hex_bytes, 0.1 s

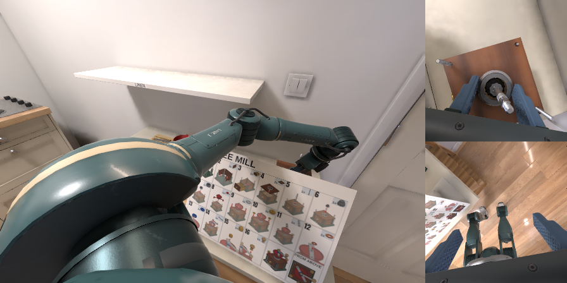R 382 139 -12, 0 100 0, 54 0 -84, 110. L 327 439 441, -22 92 33, 82 -1 58, 52. Base. Head 57 34. Camera 557, 0 56 83, 100 0 0

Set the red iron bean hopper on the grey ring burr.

8008008008008008000008338017707EC809817872800800800800800
